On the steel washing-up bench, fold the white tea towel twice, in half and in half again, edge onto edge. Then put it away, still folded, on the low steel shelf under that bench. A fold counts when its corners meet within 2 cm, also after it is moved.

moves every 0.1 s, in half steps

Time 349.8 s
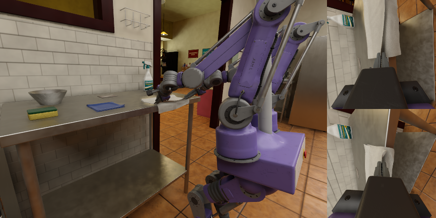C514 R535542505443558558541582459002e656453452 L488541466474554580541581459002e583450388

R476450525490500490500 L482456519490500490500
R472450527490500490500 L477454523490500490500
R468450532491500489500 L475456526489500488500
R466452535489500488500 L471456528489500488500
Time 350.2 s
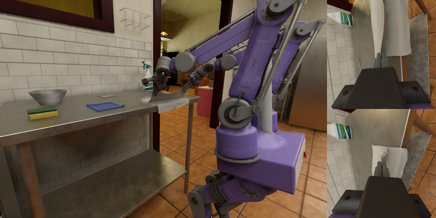C514 R528529511448568552548573452002e653452450 L483531471479563575548573452002e583450387

R464450538487500486500 L468454532487500486500
R460448540486500488500 L466452535486500485500
R456450545485500487500 L462454537485500487500
R455454547486500485500 L461458539486500485500
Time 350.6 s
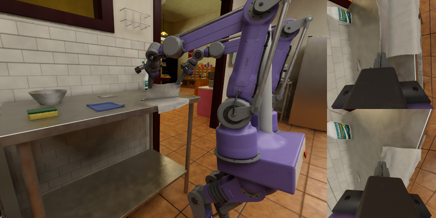C514 R520518520456578544555563444002e641449452 L476520479486573567555562444002e574449390

R451464549486500485500 L459466542486500485500
R451476549486500485500 L458476544486500485500
R453486547486500485500 L459486542487500486500
R455492547487500486500 L460492540487500486500
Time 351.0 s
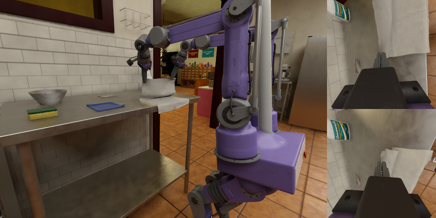C514 R509512531465587535561549438002e622449460 L466515488495581559561549438002e558449398

R456496545486500488500 L461494541486500488500
R456498545488500489500 L460496540486500488500
R460498540490500490500 L465498537491500489500
R466500535491500492500 L469500530491500492500
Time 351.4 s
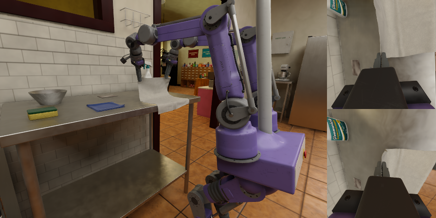C514 R500512541473593527565538434002e605454470 L458514496502586551565537434002e543453408

R472502527493500493500 L476500525493500493500
R477504523495500494500 L478502521495500494500
R480506522495500494500 L479506520496500495500
R480510522496500495500 L481508521496500495500
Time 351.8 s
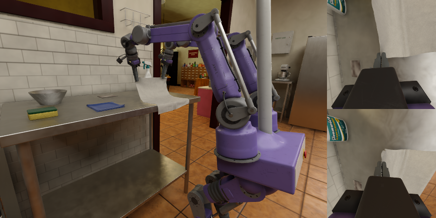C514 R494512546478595522567531432002e594460477 L453514501507588547567531432002e534458414

R478514521496500495500 L481510521495500497500
R479516520495500497500 L482512519495500497500
R484520516497500498500 L484514516495500497500
R489520512497500498500 L489516512
